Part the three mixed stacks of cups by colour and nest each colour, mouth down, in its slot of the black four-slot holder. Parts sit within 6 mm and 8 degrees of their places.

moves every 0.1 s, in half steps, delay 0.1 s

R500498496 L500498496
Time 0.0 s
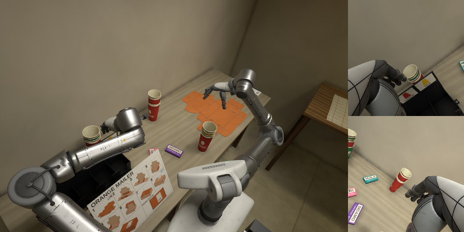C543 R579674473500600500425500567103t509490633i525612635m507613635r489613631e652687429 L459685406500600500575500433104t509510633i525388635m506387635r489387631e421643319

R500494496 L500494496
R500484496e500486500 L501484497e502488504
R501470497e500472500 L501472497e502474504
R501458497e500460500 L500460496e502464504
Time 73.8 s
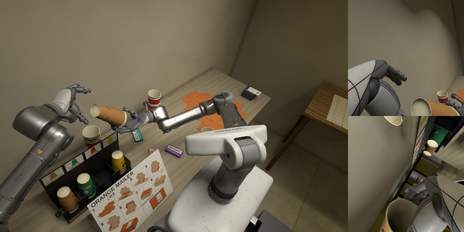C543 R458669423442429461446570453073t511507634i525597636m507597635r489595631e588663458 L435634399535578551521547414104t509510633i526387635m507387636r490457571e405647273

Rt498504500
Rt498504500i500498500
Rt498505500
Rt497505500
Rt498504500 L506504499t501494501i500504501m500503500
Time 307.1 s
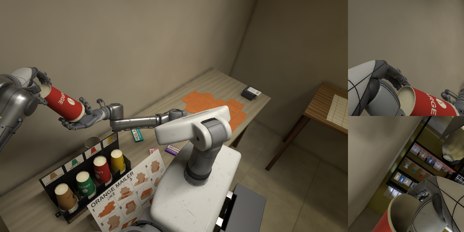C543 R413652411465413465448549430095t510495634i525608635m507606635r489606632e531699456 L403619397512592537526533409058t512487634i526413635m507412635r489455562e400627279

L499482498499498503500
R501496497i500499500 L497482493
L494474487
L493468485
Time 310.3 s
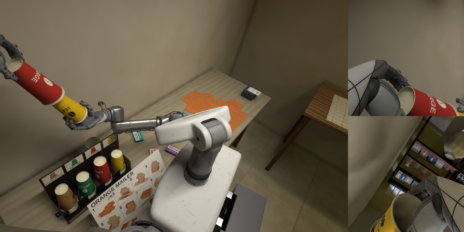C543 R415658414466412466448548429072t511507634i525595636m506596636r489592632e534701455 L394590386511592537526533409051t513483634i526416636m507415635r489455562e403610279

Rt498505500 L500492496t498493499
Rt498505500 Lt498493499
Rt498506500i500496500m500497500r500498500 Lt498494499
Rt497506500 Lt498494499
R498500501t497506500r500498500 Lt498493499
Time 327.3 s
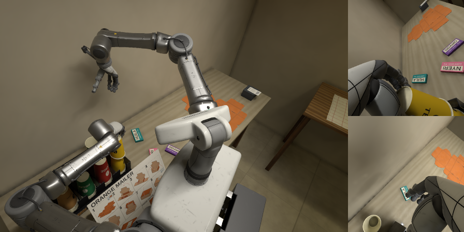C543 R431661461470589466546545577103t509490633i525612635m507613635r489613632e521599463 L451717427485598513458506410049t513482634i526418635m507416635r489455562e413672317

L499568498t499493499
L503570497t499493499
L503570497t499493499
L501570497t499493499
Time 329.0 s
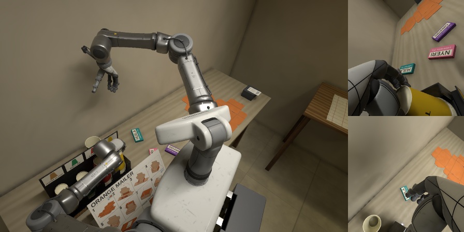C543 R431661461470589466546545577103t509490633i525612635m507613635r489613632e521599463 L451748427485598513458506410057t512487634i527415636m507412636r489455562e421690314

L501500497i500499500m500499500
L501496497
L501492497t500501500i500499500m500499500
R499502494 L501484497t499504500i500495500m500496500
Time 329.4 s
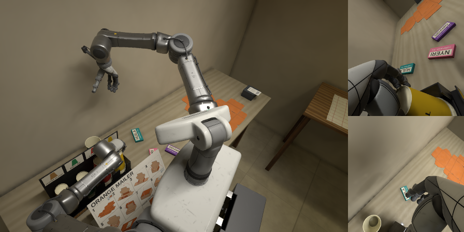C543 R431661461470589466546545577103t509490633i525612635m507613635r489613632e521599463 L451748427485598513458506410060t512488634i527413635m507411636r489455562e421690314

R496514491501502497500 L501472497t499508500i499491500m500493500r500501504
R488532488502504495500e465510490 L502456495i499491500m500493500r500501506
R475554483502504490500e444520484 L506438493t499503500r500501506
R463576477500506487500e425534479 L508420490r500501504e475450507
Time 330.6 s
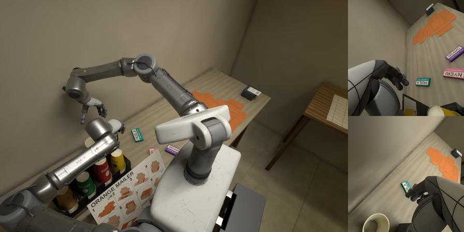C543 R414710451489598483557520580103t509490633i525612635m507613635r489613632e482624446 L451698417490598517465513407077t511496634i526403635m507403636r490457571e406665306

R486604478530490499500 L427404441515476475500
R491596484524492500500 L426404439515476475500
R496582491517496499500 L427404441515476475500
R500562496511498499500 L430404442515476475500
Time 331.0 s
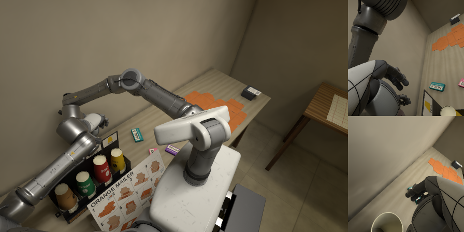C543 R411729448492600499552505585103t509490633i525612635m507613635r489613632e475633439 L437680407502597526482526405077t511496634i526403635m507403636r490457571e402662291

R504542498 L430404442515474475500
R504520500503498501500 L429404440515474475500
R504506500 L429406440516476477500e502468422
L430406442516476477500
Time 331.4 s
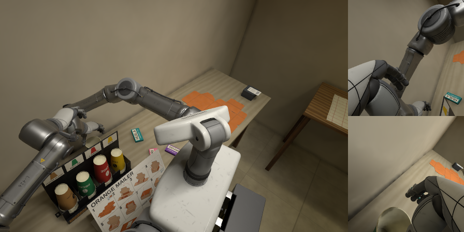C543 R411739447493600504551500586103t509490633i525612635m507613635r489613632e472641435 L420657394514591540508539408077t511496634i526403635m507403636r490457571e401654268

L430406442516476477500
L434412447516476477500
L441420452512478479500
L457436463510484484500
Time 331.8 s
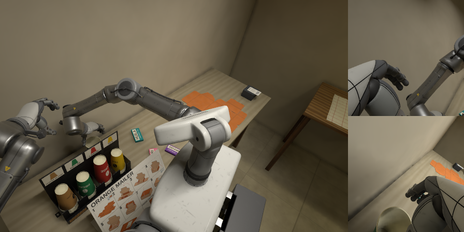C543 R410739447493600504551500586103t509490633i525612635m507613635r489613632e472641435 L407640384520583551528545415077t511496634i526403635m507403636r490457571e402650258

L471456476507490490500
L485476487504494494500
hold
hold
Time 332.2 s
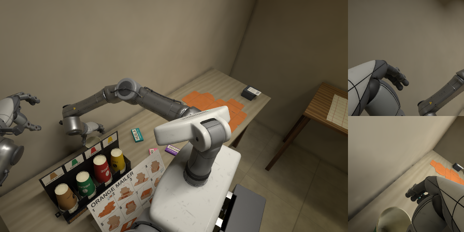C543 R410739447493600504551500586103t509490633i525612635m507613635r489613632e472641435 L400630378523579557539546421077t511496634i526403635m507403636r490457571e403647252

L505498502
hold
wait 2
R505498502 L505498502
L506498504
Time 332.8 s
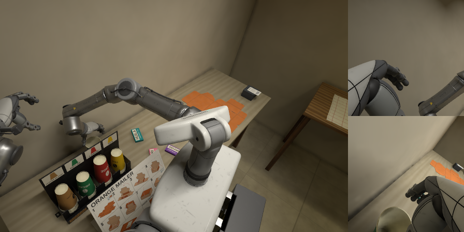C543 R411739447493600504551500586103t509490633i525612635m507613635r489613632e472641435 L400630379523578558540546421077t511496634i526403635m507403636r490457571e403647252

hold
hold
hold
R501506502
R499516503
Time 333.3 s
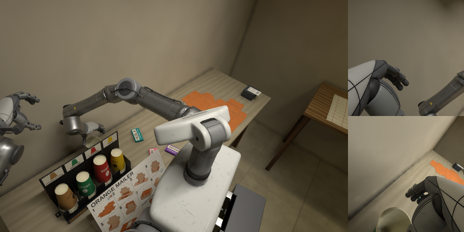C543 R411739448492600504551500586103t509490633i525612635m507613635r489613632e472641435 L400630379523578558539546421077t511496634i526403635m507403636r490457571e403647253

R499528503
R498534501
R501534502
R503530501
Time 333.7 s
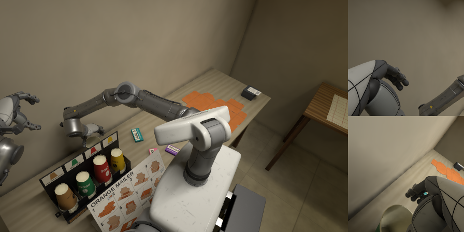C543 R410746448493600504551500586103t509490633i525612635m507613635r489613632e471647433 L400630379523578558540546421077t511496634i526403635m507403636r490457571e403647253

R504524500
R504516500
hold
R504502500
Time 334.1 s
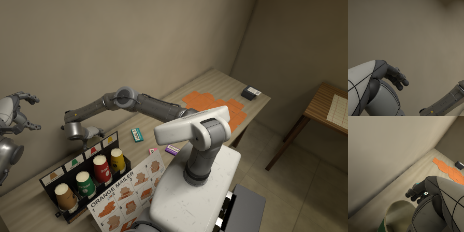C543 R410751448493600504551500586103t509490633i525612635m507613635r489613632e471650432 L400630379523578558539546421077t511496634i526403635m507403636r490457571e403647253

hold
hold
R502502499t501504501i500495501m499497501r500498500
R502504499t501508501i500492501m499493501r500495500
R504504498t502510500i500490500m500491500r500492500
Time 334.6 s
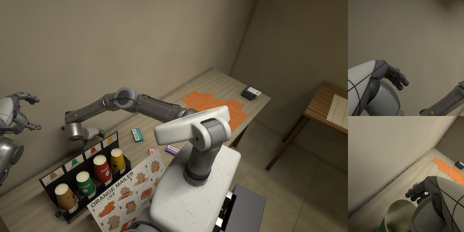C543 R410751448493600504551500586101t509492634i525609635m506611635r489612632e471651431 L400630379523578558540546421077t511496634i526403635m507403636r490457571e403647253

Rt502510500i500491500m500490500r500491500
Rt501503500i500496500m500496500r500491500
Ri500499500m500499500r500496500
Rt500507501i500497501r500495500
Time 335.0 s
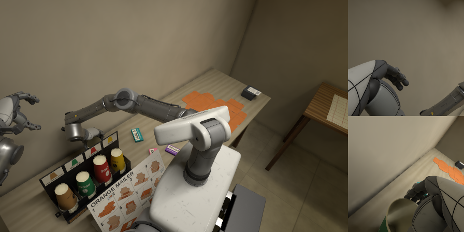C543 R410752448493600504551500586086t510500633i525601635m506602635r489600631e470651431 L400630379523578558540546421077t511496634i526403635m507403636r490457571e403647253

R503498501500502500500t501510501i500495501m500499500
Rt500509501m500498500
Rt500508500r500499500
Rt500507500
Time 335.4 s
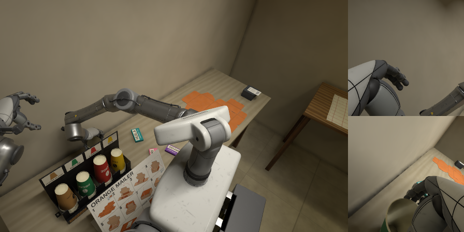C543 R409752448493600504552500586082t511503634i525601636m506602635r489598631e470652431 L400630379523578558540546421077t511496634i526403635m507403636r490457571e403647253

R504498500t500507500i499495500m500498500
Rt500506501
R504494500t500506501
R504484500t499506500
R503472501t500507500i500495500m500498500
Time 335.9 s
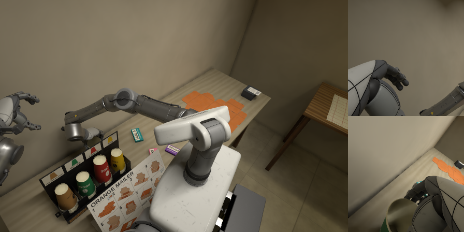C543 R410751448493600504552500586081t511503634i525600635m506601635r489598631e471651432 L400630379523578558540546421077t511496634i526403635m507403636r490457571e403647253

R503456501t499507500
R504444500t499507500m500497500
R503444501t499507500i500495501m500498500e499460503
R504458500t499507500r500499500e497470497
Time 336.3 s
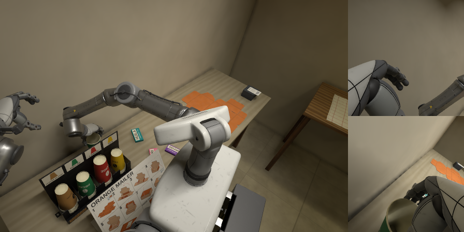C543 R410742448492600505552500586079t511504634i525599635m506600635r489598631e471645434 L400630379523578558539546421077t511496634i526403635m507403636r490457571e403647253

R504476498t499505500e496490495
Rt499505500e499506498
Rt499505500
Rt499505500i499496500 L503498501
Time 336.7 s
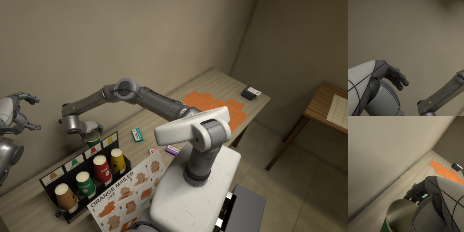C543 R410738448493600504552500586078t511505634i525598636m506599635r489597631e471640434 L400630379523578557540546421077t511496634i526403635m507403636r490457571e403647253

R503494501t498505500r500499500 L505498502t500502500i500498500m500498500
R503484501t498506500 L509504505t499505500i500494500m500494500
R503468501t499507500i500494500m500497500 L511510510t499508500i500491500m500491500
R504440500t499508500 L514516516t498510499i500490500m500490499
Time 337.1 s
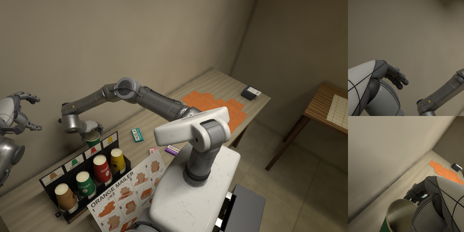C543 R410735448493600504552500586077t511505634i525598635m506599635r489596631e472638435 L400631380523578558539547421088t510501634i526396635m507397636r490457571e403648254

R504412500t498508500r500499500 L517520519501500502500t499509499i500492500m500490500
R504388500t498508500 L519520518i500495500m500494500
R503374501t498507500 L515514513
R503368501t498506500i499496500m501499500 L510506507
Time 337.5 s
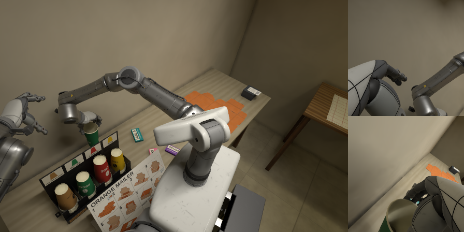C543 R410714448492600505551500586075t511506634i525597635m506598635r489596631e475623438 L403635383523578558539547421104t509510633i526389635m507388636r490457571e402651256

R504370498t498504500i500497500
R505378498496500502500t498504500
R505388496491500504500t498503500i500498500m500501500
R509412491478502510500t499502500
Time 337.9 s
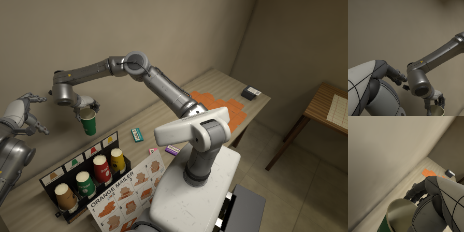C543 R410688447491600502551503586075t511506634i525597635m507598635r489596631e482608439 L403636383523578558539547421104t509510633i526390636m507388636r490457571e402651256

R511438486466502518500t499502500i500499500m499500500
R516464482454502525500t499502500e561494562
R519482478446502531500t499503500i500498500e573510574
R520492476441504534500t499503500e579526576
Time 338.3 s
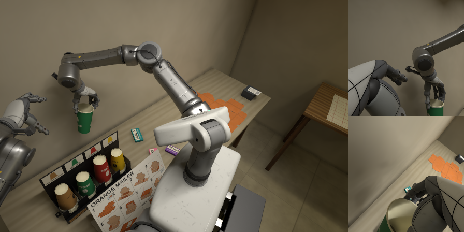C543 R411679443477595478550531581076t511505634i525597635m506598635r489596631e491604447 L403635383523578558539547421104t509510633i526390636m507388636r490457571e402651256

R521494473441504534500t499503500
R518494472441504534500t499502500
R517496470441502536500t499502500 L502498499
R517498470441502536500t499502500
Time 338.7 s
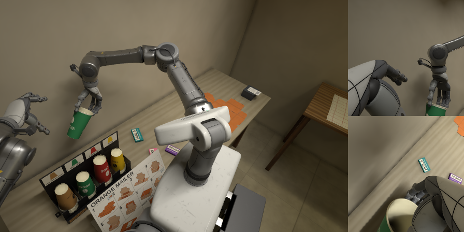C543 R413677436455570445539571558076t511505634i525597635m506598635r489596631e508610462 L403635384523578558539547421104t509510633i526390636m507388636r490457571e402651256

R518498468440502536500t499502500
R516498467440504536500t499502500
R516500467440504538500t499502500
R515500465442504537500t499502500
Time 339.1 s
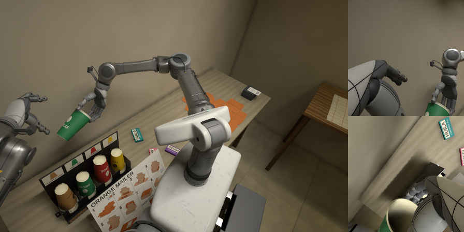C543 R416674427440523424514597518076t511505634i525597635m506598635r489595631e529630474 L403635384523578558539547421104t509510633i526390636m507388636r490457571e402651256

R514500463442504537500t499502500
R513500461443504539500t499503500
R512502459443504539500t499503500
R512502459441504540500t499503500e529662478
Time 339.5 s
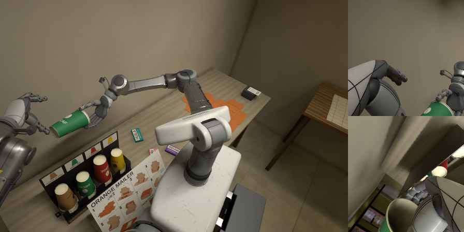C543 R418671419438476425488597479076t511505634i525597635m506598635r489595631e539654476 L403635384523578558539547421104t509510633i526390636m507388636r490457571e402651256

R510502458443504539500t499502500
R509502461449504537500t499502500
R507500466456504533500t499502501
R506500475467504524500t499502501
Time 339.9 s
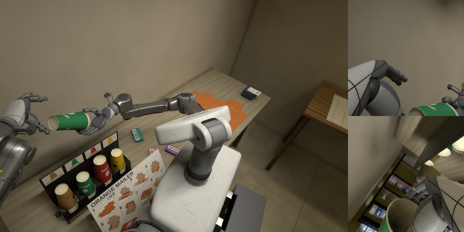C543 R419669413448437442464578449077t511505634i525597635m506598635r489595631e542686467 L403636384523578558539547421104t509510633i526390636m507388636r490457571e402651256

R505502482478502514500t499504500
R504502489488502508500t499508500i499496501m500499500r500499500
Rt499508500i499495501m500498500
Rt499507500
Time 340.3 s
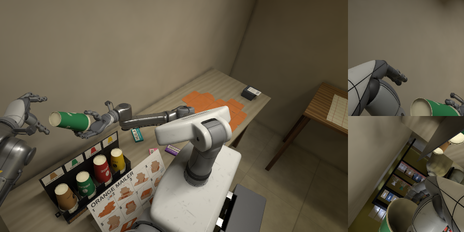C543 R420669411452428449458570442075t511506634i525597635m506598635r489595631e543695461 L403636384523578558539547421104t509510633i526390636m507388636r490457571e402651256

Rt499507500
Rt499507500r500499500
R502498499t498507500
Rt498506500i500495500 L501498497
R501498497t498506500 L500500496
Rt498506500r500499500
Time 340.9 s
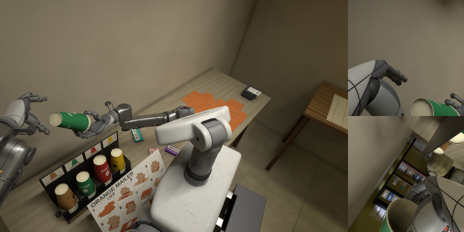C543 R420669411452428449458569442074t511506634i525596635m506597636r489594631e543696461 L403636384523578558539547421104t509510633i526390636m507388636r490457571e402651256

Rt498506500i499496500m500498500 L503498497
Rt498504500
Rt498503500i500498500m500499500
Rt499502500i500499500 L507502501500498500500t501494501i500501500m500503500
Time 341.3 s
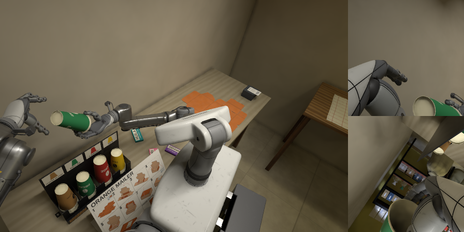C543 R420669411452428449458569442071t512508634i525594635m506597636r489594631e543696461 L403636383523578558539547421104t509510633i526390636m507388636r490457571e403651256

Rt499501500 L515510509498494501500t501491501i500505500m500507500
Rt499501500m501500500 L525522515498492501500t502489501i500507500m500509500
Rt499501500i500499500 L532532523498492501500t502490500i500504499m500510500
Rt499501500 L531536525498494501500t502491500i500503498m500510500
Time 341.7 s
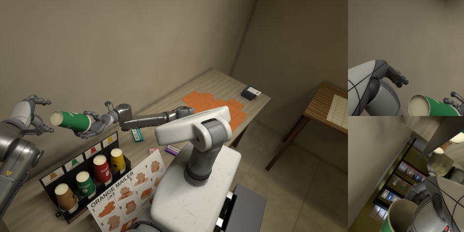C543 R420669411452428449458569442073t511507634i525595635m507597636r489594631e543696461 L406639386520579558542546422086t510499634i525398637m507396636r490457571e402653258

Rt499501500 L528536527t501491500i500504499m500511500
Rt499502500 L519528522t502491500i500507500m500511500
Rt499503500m499500500 L514522516t502491500i500509500m500511500
Rt499504500 L510512508t501491500i500510500m500510500
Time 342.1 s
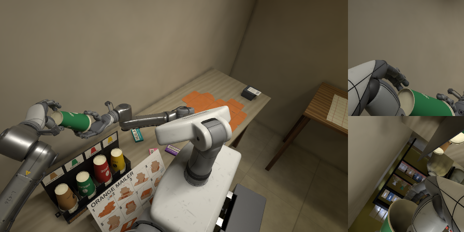C543 R420669411452428449458569442073t511507634i525595635m507597636r489594631e543696461 L411646391519580558544546423061t513486634i525407636m507412636r490457571e402661265

Rt499504500i500498501 Lt500503500i500509500m500500499
Rt499503500m500499500 L504500498t500502500i500500499m500501500
Rt499502500i500499500 Lt500496499i500498499m500503499r500500499
Rt498504500i499497500 Lt501491499i500499500m500506499r500500497
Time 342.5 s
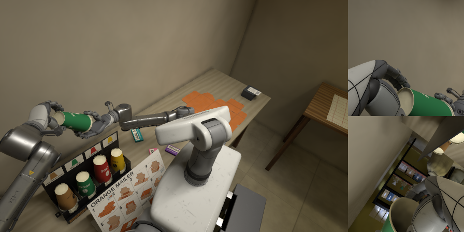C543 R420669411452428449458569442072t511507634i525595636m506597636r489594631e543696461 L411647392519580558544546423058t512487634i525412635m507413636r490457571e402662265

Rt498506500i499496500m500498500 Lt500492499i500502500
Rt498505500 Lt500493499i500503500m500507499r500500497
Rt498504500i500497500 Lt500494500r500500497
Rt498504500i500498500m501499500 Lt500494500i500502500m499508499r500500497
Rt498503500 Lt500493500r500500497
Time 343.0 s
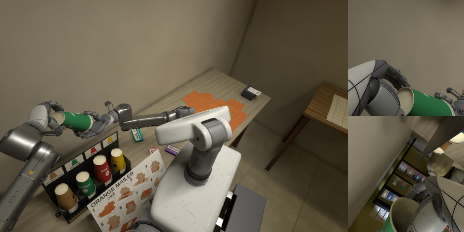C543 R420669411452428449458569442072t511507634i525595636m506597636r489594631e543696461 L411647392519580558544546423054t513484634i525414635m507414635r490457567e402662265

Rt498503500
R501498497t499501500i500499500 L501498497t500493499m500506499r500499498
Ri500499500m499500500 L500496496t500493499
R500496496t500499500i500501500m499501500r500501500 L500496496t500493499r500499499
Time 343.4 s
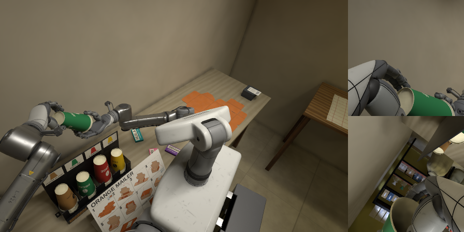C543 R420669411452428449458569442073t511507634i525596636m507597636r489593631e542696461 L411647392519580558544546423053t513484634i525415635m507415636r490456563e402661265

Rm500501500 Lt499494499r499498499
Rt500499500i500501500m500501500r500502500 Lt499494500
Rt500499500i500501500m500502500r500502500 L501496497t499494500
R502500499t499495500i500505500m500505500r500506500 L499492494t499493499i500501500m500507499
R505504502t498490500i500510500m500508500r500511500 L497486488t499492499
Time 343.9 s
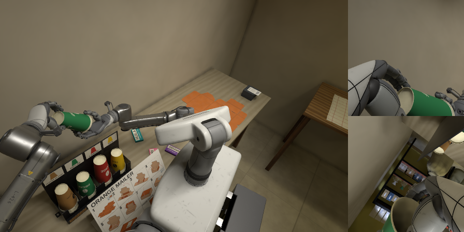C543 R419669411452428449458569442077t511505634i525597635m506599636r489595631e542696461 L411647392519580558544546423052t513484634i525415635m507415636r489454562e402661265

R515510509t498488500i500512500m500510500r500512500 L496486482499504503500t499492499
R529514515t499490499i499507500m500509500r500510500 L500492476497510508500t499493499i500501500
R549514526i500504499r500507500 L508508474492520517500t499493499
R569514536 L520532477487532524500t499493499
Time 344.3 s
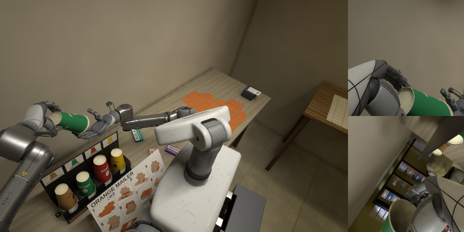C543 R423672413452428449458570442103t509490633i525611635m506611636r489610632e548696461 L410645388518581556538546420051t513483634i525416635m507416636r489454562e402656260

R584510539e577488511 L533552481481542531500t499493499
R586506540i500503499 L538568483478548534500t499493500
R574502532i500504499 L541574484477552537500t499493500
R551500521 L543578483477552537500t499493499
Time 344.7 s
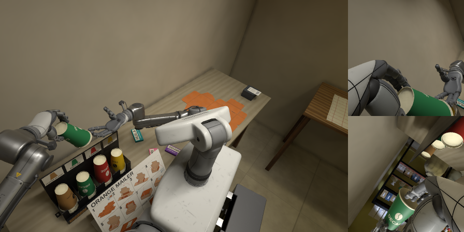C543 R440674421452429449458570442103t509490633i525609636m506612636r489613632e566693463 L416658383513591539501539408051t513483634i525416635m507416636r489454562e402651257

R526500510 L543578483477552537500t499493499
R511498504 L540580482477552537500t498493499
L535582484478548534500t498493499
R501498497 L528584489483542530500t498493499
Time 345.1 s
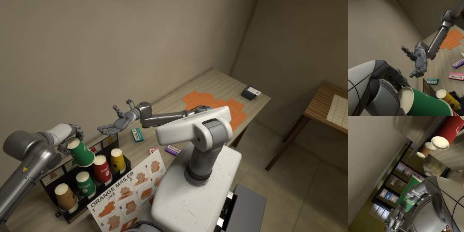C543 R445674424452428449458570442103t509490633i525612635m506612636r489613632e569692463 L423673380501597524463522410050t513483634i525416635m507416636r489454562e401650261

L514590498488530521500t498493499
L499596507492518512500t498494499
L486596513496508506500t498494499e505546520
L481590515t498494499
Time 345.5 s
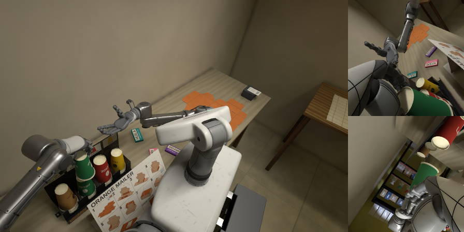C543 R445674424452428449458569442103t509490633i525612635m506612636r489613632e569693463 L426692380489598516441506420050t513483634i525416635m507416636r489454562e401656267

L482570513t498494499
L488546508t497494499
L495524502t497494499
Lt497494499
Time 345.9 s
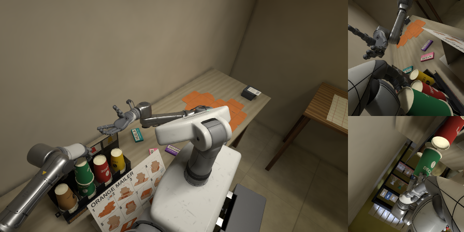C543 R445674424452428449458569442103t509490633i525612635m506612636r489613632e569693462 L422708383488598515440505420050t513483634i525416635m507416636r489454562e402664270

Lt497493499i500501500m500507498
Lt497493499
Lt497493499
Lt497493499i500501500m500506499
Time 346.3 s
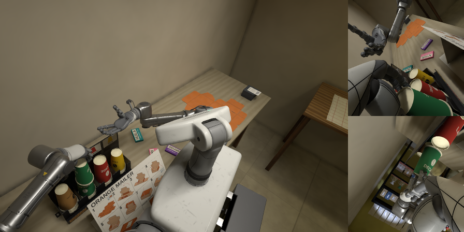C543 R445674424452428449458569442103t509490633i525612635m506612636r489613632e569693463 L422709383488598515440505420050t513483634i525417635m507417635r489454562e403665270

Lt497493499
R502498495 Lt497493499
Lt497493499
Lt497493499
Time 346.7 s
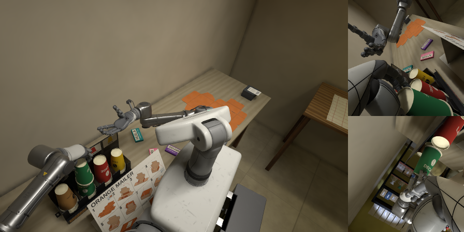C543 R445674424452428449458569442103t509490633i525612635m506612636r489613632e569693462 L422709383488598515440505420049t513483634i525417635m507417635r489454562e403665270

Lt497493499
Lt497493499
L499500498t497493499
L496502502t497493499
L491504509499500498500t497493499
L484512514t497493499
L479520516499500498500t497493499
